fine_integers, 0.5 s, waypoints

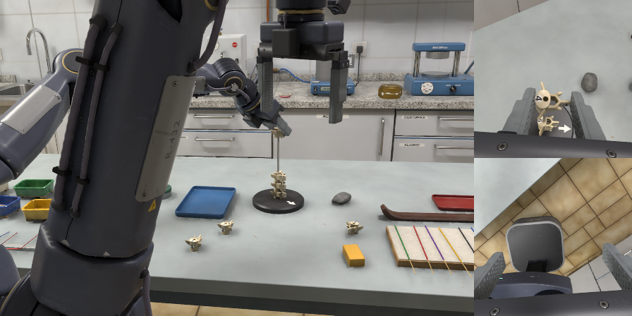R 443 -184 365, 0 0 -100, 0 -100 0, 110. L 796 122 211, 74 -8 -67, -11 -99 0, 39. Camera -86 -553 506, 69 65 -32, 68 -74 -3
44320,-18353,36487,31410,-5,-33,11000,79646,12218,21058,28254,-1553,12511,3892

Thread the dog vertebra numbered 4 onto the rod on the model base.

44340,-18366,36477,31410,-5,-17,11000,79646,12253,17055,28245,-1554,12526,2923
